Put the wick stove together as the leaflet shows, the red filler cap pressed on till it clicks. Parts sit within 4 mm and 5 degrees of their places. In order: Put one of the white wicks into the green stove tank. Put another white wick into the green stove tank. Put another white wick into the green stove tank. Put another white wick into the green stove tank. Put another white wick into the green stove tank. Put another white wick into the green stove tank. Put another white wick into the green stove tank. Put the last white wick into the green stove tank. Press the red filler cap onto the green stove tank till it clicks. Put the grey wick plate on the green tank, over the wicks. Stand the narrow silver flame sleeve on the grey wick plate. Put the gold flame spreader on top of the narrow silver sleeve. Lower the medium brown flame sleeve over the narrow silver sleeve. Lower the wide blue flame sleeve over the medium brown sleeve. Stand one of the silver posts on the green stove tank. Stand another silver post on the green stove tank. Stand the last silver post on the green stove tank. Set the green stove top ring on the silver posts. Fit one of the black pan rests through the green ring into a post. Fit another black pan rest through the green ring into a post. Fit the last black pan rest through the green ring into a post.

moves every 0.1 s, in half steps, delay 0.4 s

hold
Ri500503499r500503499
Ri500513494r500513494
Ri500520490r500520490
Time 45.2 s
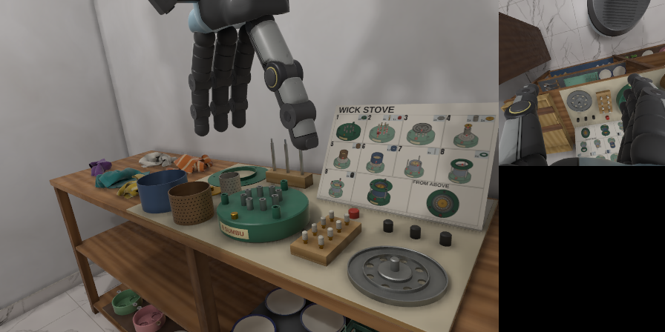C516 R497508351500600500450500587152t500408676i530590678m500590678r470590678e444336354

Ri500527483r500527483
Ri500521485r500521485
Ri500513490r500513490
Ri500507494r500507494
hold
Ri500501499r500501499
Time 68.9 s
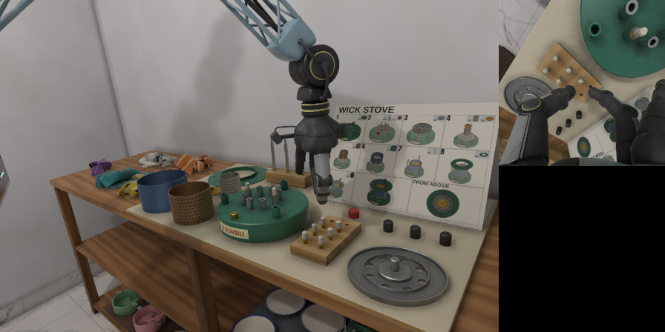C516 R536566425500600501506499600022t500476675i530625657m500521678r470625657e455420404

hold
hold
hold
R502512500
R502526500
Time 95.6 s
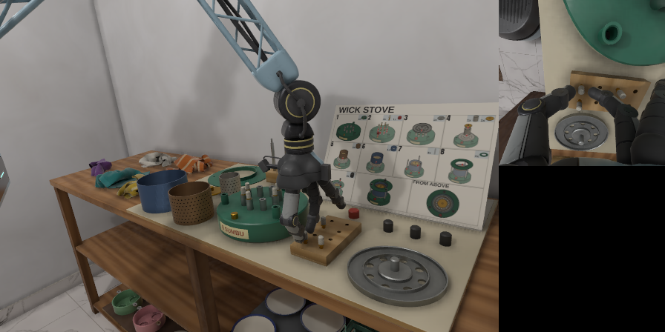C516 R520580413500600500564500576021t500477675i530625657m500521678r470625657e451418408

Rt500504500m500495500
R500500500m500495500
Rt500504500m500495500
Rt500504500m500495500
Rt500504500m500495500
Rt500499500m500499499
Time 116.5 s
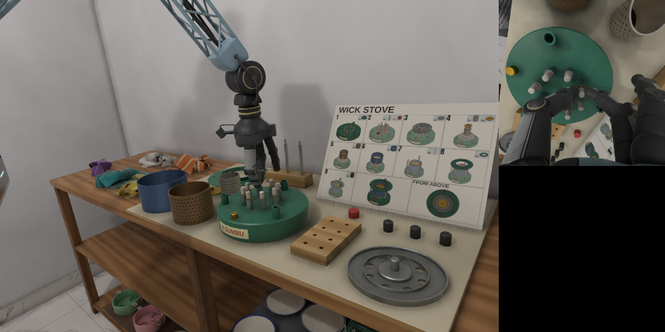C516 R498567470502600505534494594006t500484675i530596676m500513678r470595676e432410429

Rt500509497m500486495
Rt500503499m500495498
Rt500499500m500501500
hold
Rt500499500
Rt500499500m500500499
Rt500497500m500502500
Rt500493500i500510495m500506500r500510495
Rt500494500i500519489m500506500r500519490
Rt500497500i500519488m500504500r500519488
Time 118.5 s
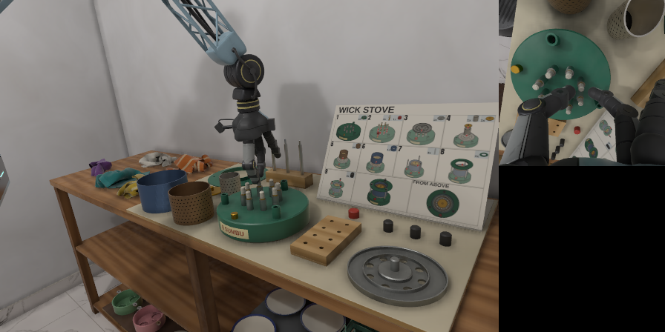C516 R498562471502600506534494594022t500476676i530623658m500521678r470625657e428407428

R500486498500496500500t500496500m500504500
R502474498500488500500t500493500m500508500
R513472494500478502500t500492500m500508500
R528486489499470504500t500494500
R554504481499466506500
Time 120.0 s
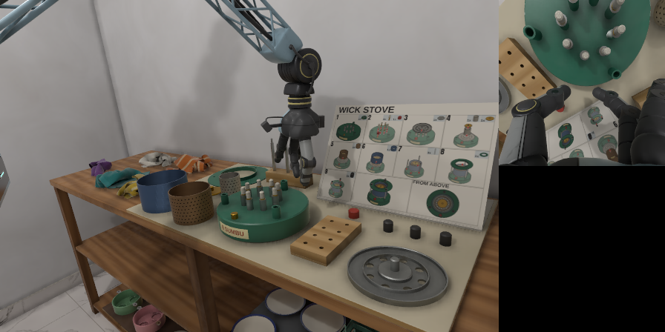C516 R531565459494600501479497598039t500467676i530622659m500530678r470623658e454426416

R581540470498468500500
R556538480496466499500
R532536489496466499500
R513534498498474500500
R504532499498484500500
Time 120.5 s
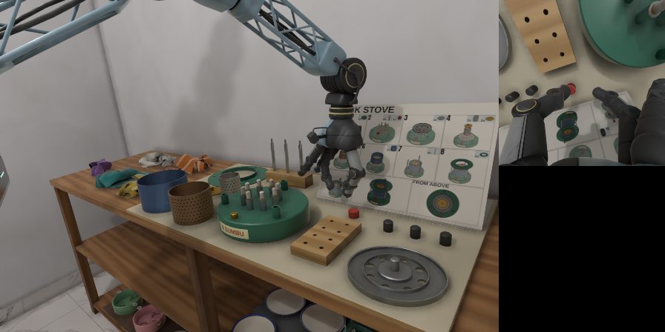C516 R552573451492600498455498589039t500467676i530622659m500530678r470623658e465443413

R502522500
R500510502
hold
hold
hold
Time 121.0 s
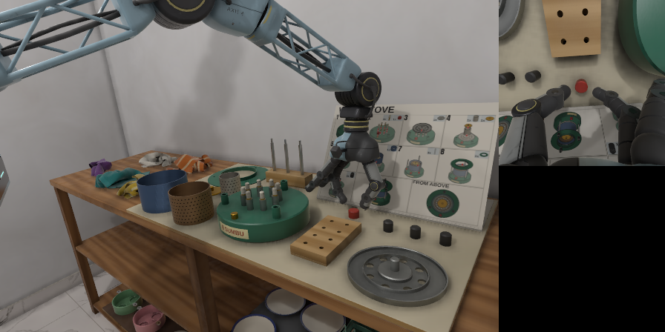C516 R558583449492599493436500577039t500467676i530622659m500530678r470623658e471458412

R498510500
R498520498
R498528498
R500526500
R500518500
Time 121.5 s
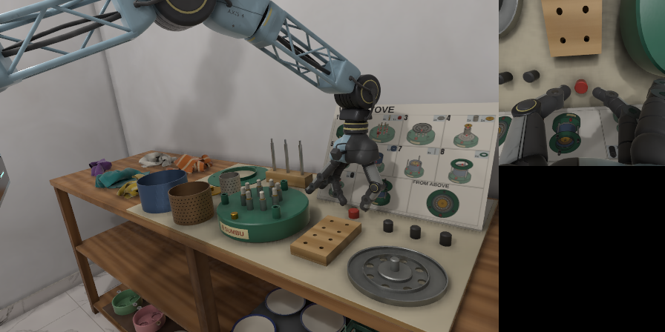C516 R558583449492599493436500577039t500467676i530622659m500530678r470623658e471458412

hold
hold
hold
hold
Rt500502500i500502498m500499500
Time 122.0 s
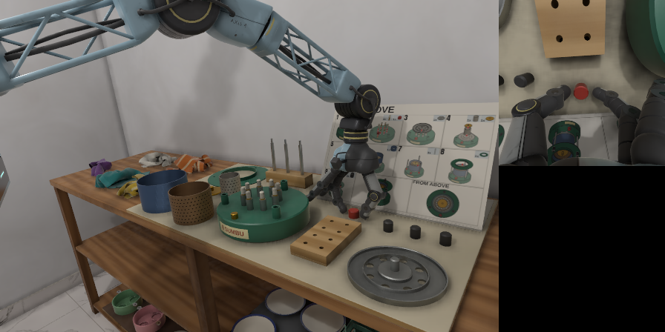C516 R558589449492599493436500577039t500467676i530622659m500530678r470623658e472462413

Rt500505500m500495500
Rt500508500m500492500
Rt500505500i500503497m500495500
Rt500505500m500495500
Rt500502499m500497499r500501499
Rt500510497i500501499m500485495r500499501
Rt500517494i500498502m500473489r500495504
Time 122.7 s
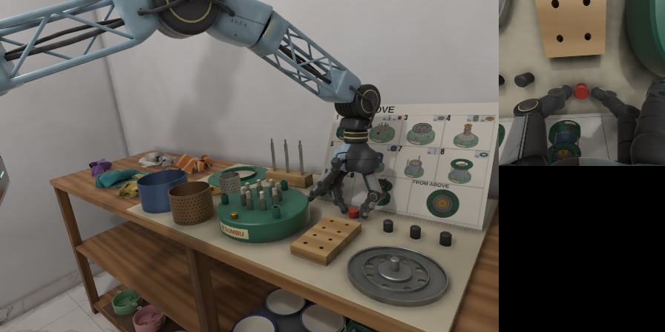C516 R558588449492599493436500577029t500473676i530621660m500525678r470623658e472462413

R498496500t500520492i500494505m500470486r500492507
R498484500i500493505m500471487r500492506
R500464500500498500500t500518493i500492506m500473488r500492506
R500434500t500517494m500474489r500492505
R494412499502496500500t500516494i500494504m500475490r500492505
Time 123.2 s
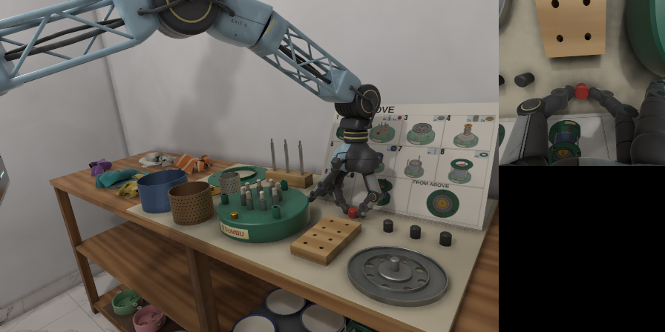C516 R558588449492599493436500577021t500476675i530618663m500521677r470619662e472461413

R472402497502494500500i500497502r500492505
R446410495500494502500i500498501m500476490r500492504
R418432492500494502500i500498501r500494503
R400454490500494502500t500515495i500497502r500495502
R389472486500494502500i500496502m500477491r500495502e443402492
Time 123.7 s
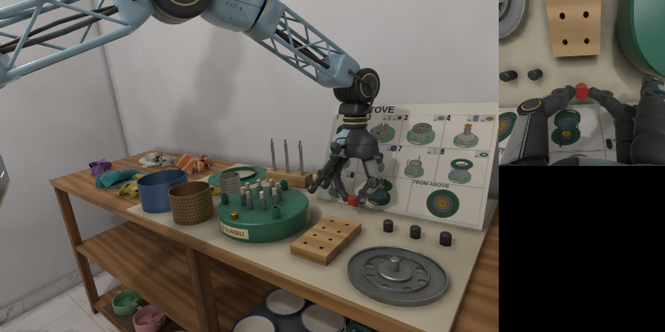C516 R558577449493600494435500576021t500476675i530609669m500521677r470608670e470453411

R386478488500496502500e442414494
R386482488499496504500e443422492
R389484486499496504500i500497501r500498501e445430490
R389484486502496502500i500496502e445432490
R386486488502496502500t500514495i500496502m500478491
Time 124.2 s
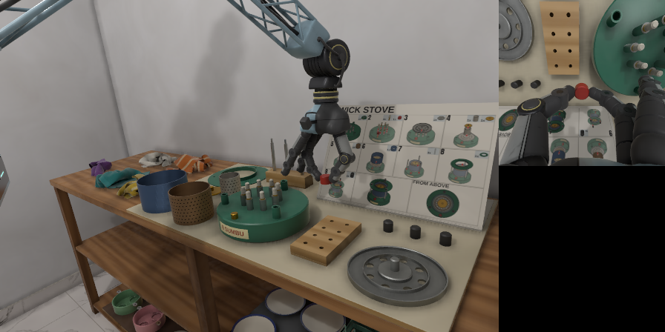C516 R535561446493600494430500572021t500476675i530604673m500521677r470597675e454422408

R386486488500494502500i500496502
R387488486
R389496486499496504500i500497501
R393510487499496504500
R420542492500494502500i500498500
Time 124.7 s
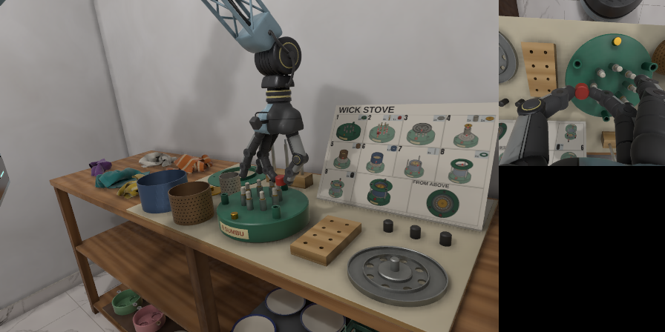C516 R509557443493600495428499569021t500476675i530599675m500521677r470595676e442407405

R452570496502492502500
R480570498
R496550497
R498522500
R500508500
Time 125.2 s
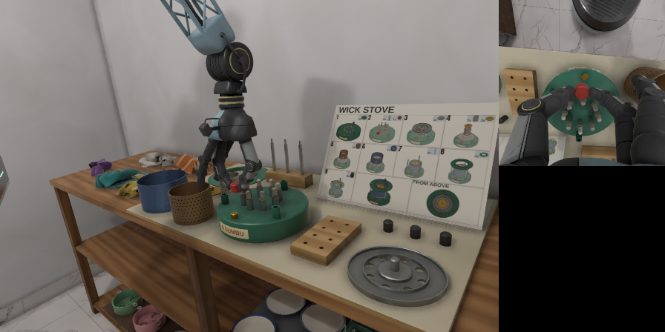C516 R481561440493600494425499566021t500476675i530594676m500521677r470595676e433399405

hold
hold
hold
R502504498
R505508497498500502500
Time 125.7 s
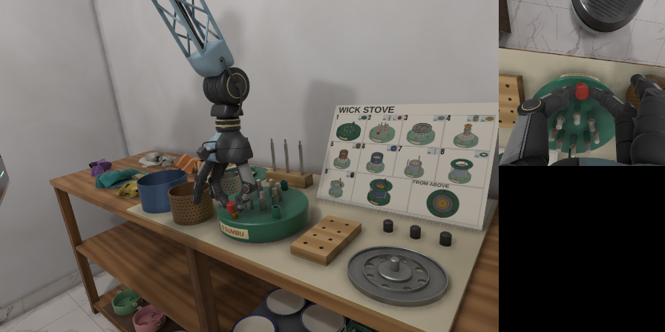C516 R480570440492600494424497564021t500476675i530594676m500521677r470595676e437403407

R503514496
R500516500
R500516500
R500514500
R500512500
R500510500
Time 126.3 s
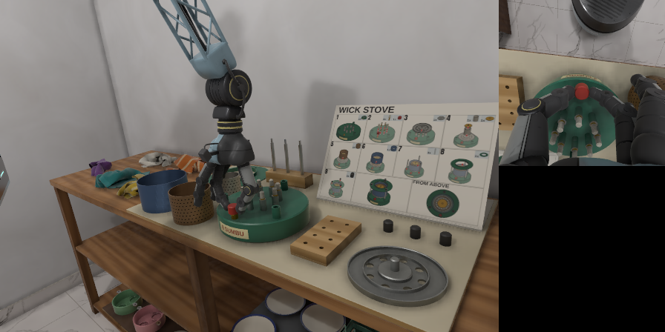C516 R481571439491599493424497564021t500476675i530594676m500521677r470595676e438404408

R500514500
R500516500
Rt500515495m500476491
Rt500516494m500474489
Rt500517494m500472489
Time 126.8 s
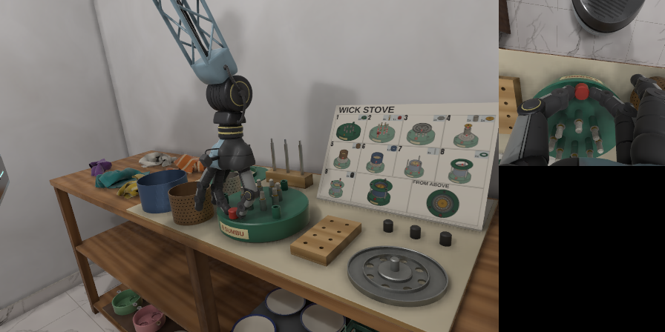C516 R481574439491599493424498564021t500477675i530594676m500521677r470595676e440406409

hold
Rm500472488
R500510500
R500504500
R500500500
R500494500
R500492500
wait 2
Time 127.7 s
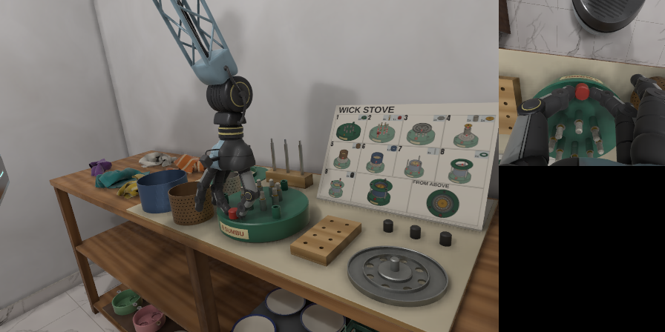C516 R481574439491599493424498564021t500477675i530594676m500521677r470595676e440406408

Rt500509497m500486495
Rt500500499m500499500
Rt500499500m500501500
hold
Rt500499500m500500499
Ri500502499r500502499
Rt500495500i500504498m500504500r500504498
Rt500493500i500514493m500507500r500515492
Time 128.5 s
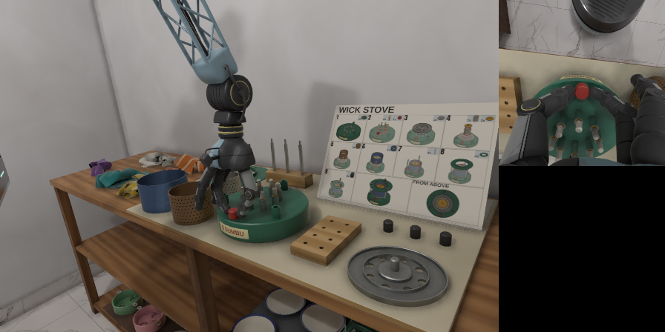C516 R481574439491599493424497564025t500475675i530594676m500523678r470595676e439406408

Ri500522488r500520488
Ri500519488r500519488
Ri500514490r500513490
Ri500508493r500509493
R498494500i500506495r500506495
R498482500r500504497e484488501
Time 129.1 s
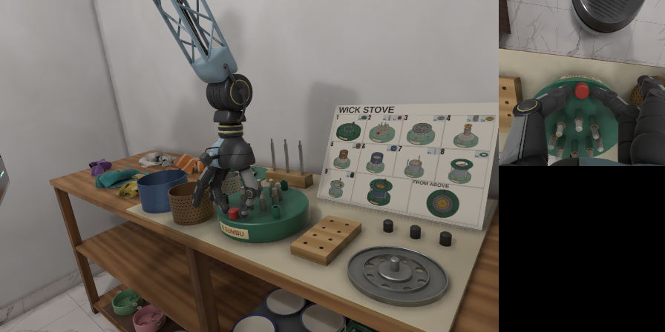C516 R481573439491599493424497564038t500468676i530613667m500530678r470611667e439406408

R500472500i500505496e480482497
R500468500i500503497
R502476500
R500488500
hold
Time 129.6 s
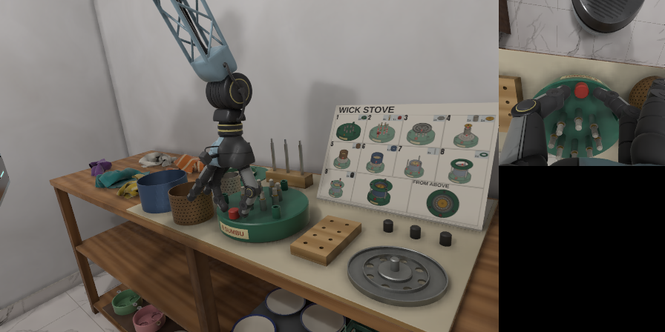C516 R480571439491599493424497564040t500467676i530623659m500531678r470624657e437404408

hold
hold
R500484500500502498500t500503500m500498500
R502466498500506498500t500504500m500496500
R517450487502516498500t500504500
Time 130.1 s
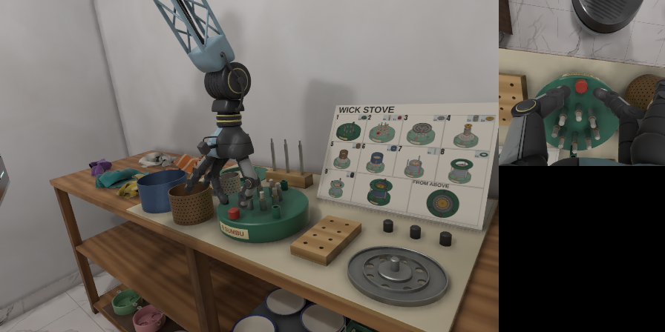C516 R480567439491599493424497564040t500467676i530625657m500531678r470625657e435402407

R535450472502526498500t500504500m500496500
R563468454502528498500t500501500i500499501
R581490441500524498500t500508498i500495504m500487497r500496503
R591508433500520498500t500501500i500500501m500499500r500500499
R593514431501520496500t500505499i500499501m500494498r500499501
R591516433501520496500t500498501i500503498m500505502r500503498
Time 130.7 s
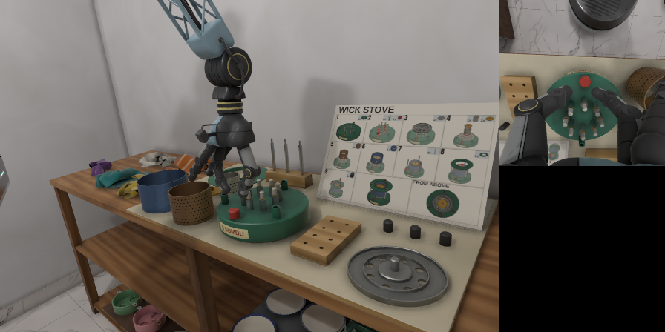C516 R485558436492600496433498574031t500472675i530625657m500526678r470625657e432397401

R591518433501522496500e545534477
R593518433501522496500e544536479
R591518433501522496500e545538477
R591518433501522494500
R591518433501522494500
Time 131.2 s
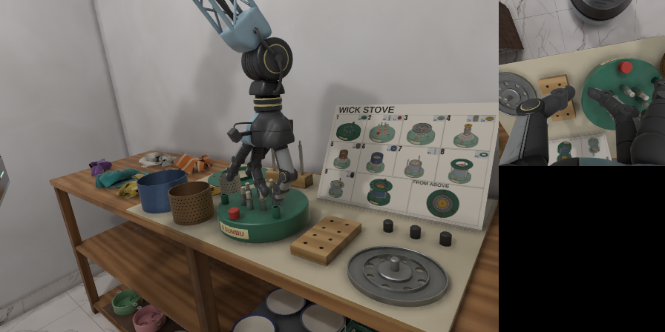C516 R508560420493600498447498585023t500475675i530624657m500522677r470625657e443404393

R591518435501522496500
R591518435501520496500
R591522433499520496500
R589526434499520496500
R575538444499522496500
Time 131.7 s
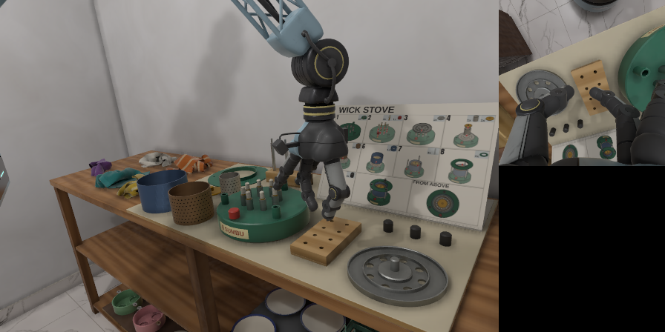C516 R532564403496600500465499594027t500474676i530625657m500524678r470625657e455415387

R558548458499526494500
R533548475499520494500
R512540492501512496500
R500524502
hold
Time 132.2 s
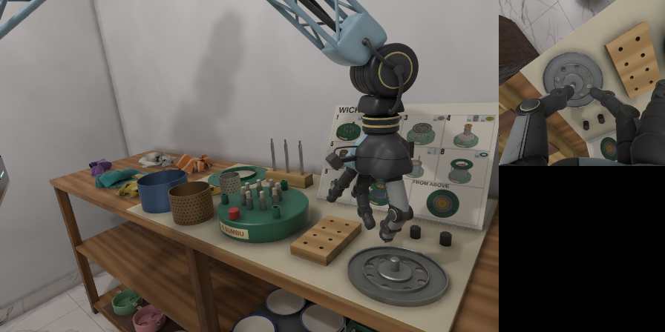C516 R552570388497600500481500598027t500474676i530625657m500524678r470625657e465427381

hold
hold
hold
R500512500
R500524500
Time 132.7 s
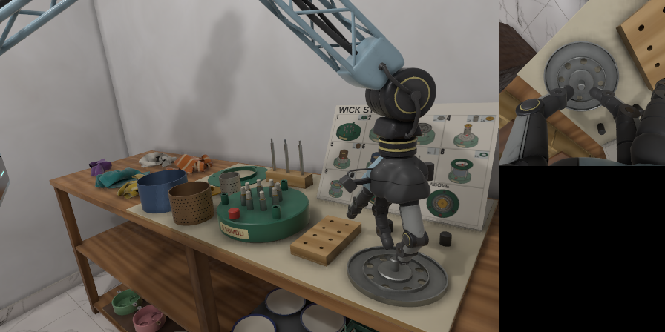C516 R556579385500600500492500600027t500474676i530625657m500524678r470625657e469434381

R498534500e508520510
R500530500e508518510
R500518502e505512505
R500506498
hold
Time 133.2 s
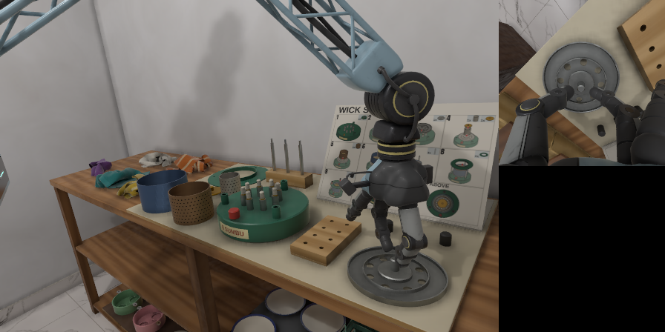C516 R556581385500600500492500600027t500474676i530625657m500524678r470625657e470436381

hold
hold
Rt500503500m500496500
Rt500506500m500493500
Rt500509500m500495500
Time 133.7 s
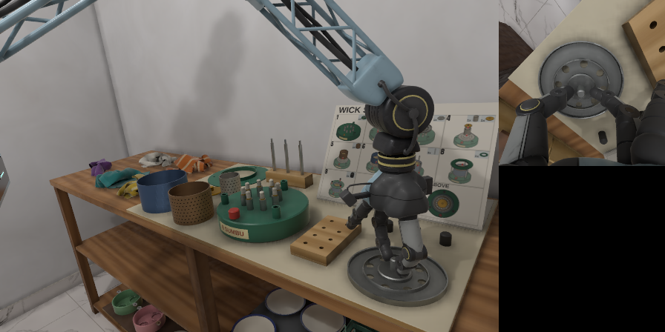C516 R556585385500600500492500600027t500474676i530625657m500524678r470625657e471438382

Rt500504500m500495500
Rm500495500
Rt500504498i500499501m500492497r500499501
Rt500511495i500495504m500482492r500495504
Rt500518492i500492507m500473486r500492507
R500490500t500518492i500493506r500492506
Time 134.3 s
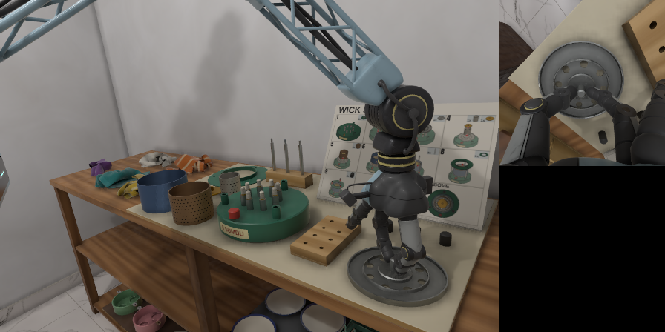C516 R556585385500600500492500600015t500480676i530625657m500518678r470625657e471438382

R500474500t500519492i500492506m500473486r500492506
R490452510t500520491i500491506m500471485r500492506
R474432532i500492505r500492505
R457428557t500519492i500492505r500492505
R444438575i500492505r500493504
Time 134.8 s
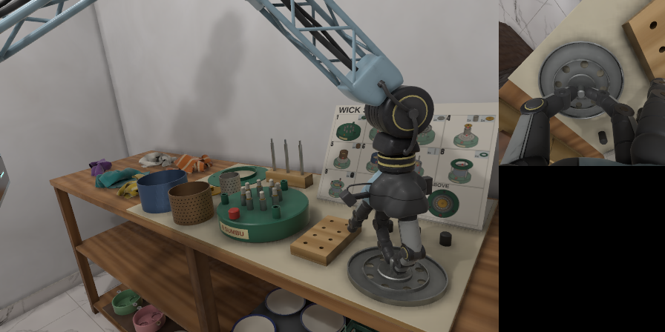C516 R556585385500600500491500600010t500481675i530619662m500514677r470618663e471438382

R434452584i500492505r500492504
R432458587
R431460589i500496502m500472486r500494503
R431460589r500494503
R431462589e449456548
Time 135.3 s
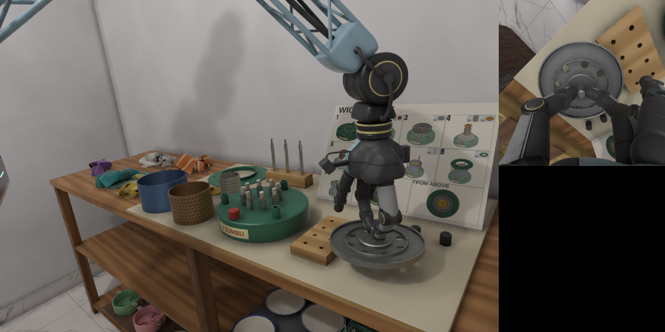C516 R547570397500600500492500600009t500482675i530604672m500514677r470605672e460422389

R431460589502500500500i500498501e447460545
R431462589e448462542
R431462589e449464538
R431462589e449466538
R431460589e449470536
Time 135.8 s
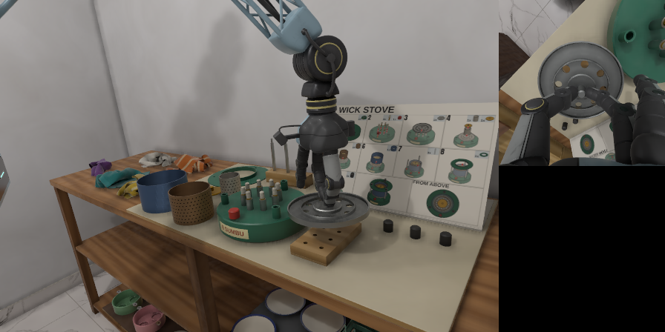C516 R531561417500600500492500600009t500482675i530599675m500515677r470596676e449412398

R431462589e449474536
R431468589e451478536
R437490582e463490536
R448524566502498502500e485506536
R466546543e507520530
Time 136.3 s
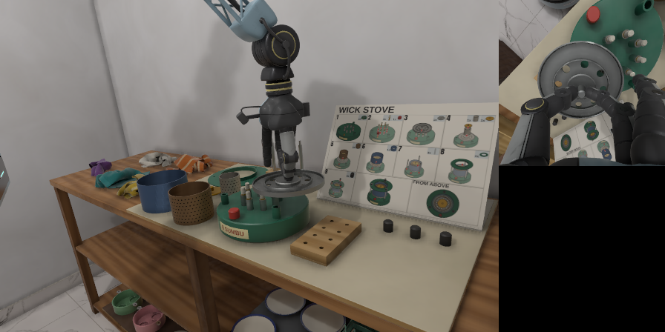C516 R512550442501600501492499600009t500482675i530597676m500515677r470595676e433401410

R487550518
R497534504
R500514498
hold
hold
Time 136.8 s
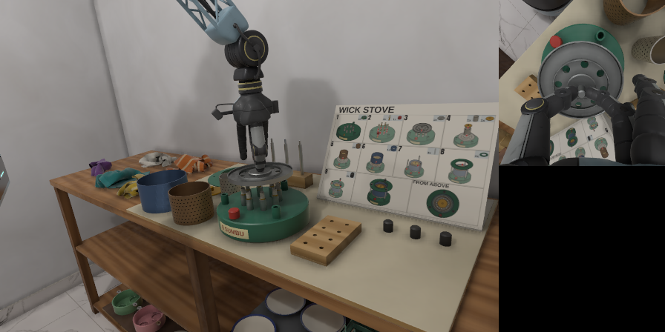C516 R499554459500600501491499600009t500482675i530597676m500515677r470595676e429402418

hold
R500504498504498499500
R501508496
R501512496504498499500
R500516498
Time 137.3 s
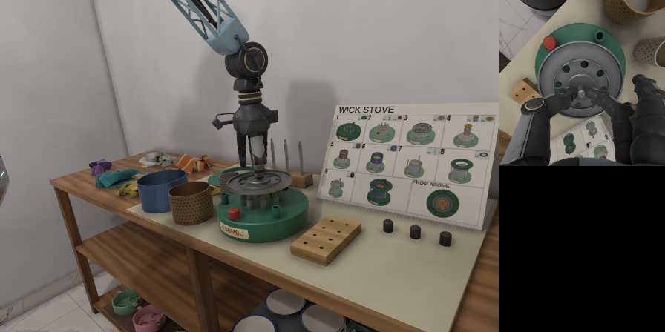C516 R499557459500600502491498600009t500482675i530597676m500515677r470595676e431403418

R500518500
R500518500
R500516500
R498516498
hold
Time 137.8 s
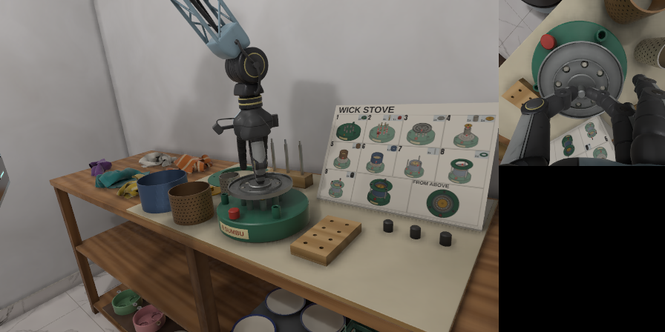C516 R499561459500600504490496599009t500482675i530597676m500515677r470595676e433405417

hold
R500500500t500517492i500499500m500472486
hold
hold
R500502500t500509497m500486494
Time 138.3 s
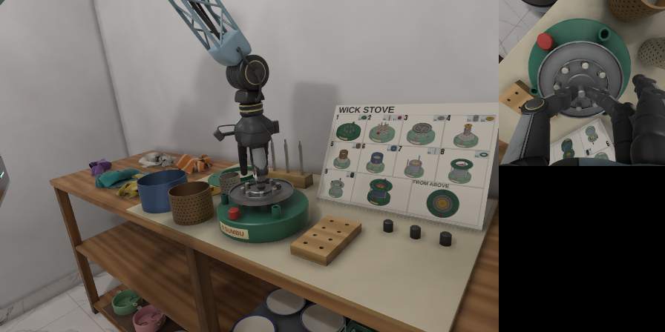C516 R499564458500600504490496599009t500482675i530596676m500515677r470595676e434406418

Rt500500501m500499500
Rt500499500m500501500
hold
Rt500499499
Rm500501500
Rt500495500i500502499m500505500r500502499
Rt500492501i500514492m500508500r500515492
Ri500517490m500506500r500519489
Rt500497501i500516490r500518488
R500492500i500514490r500515489
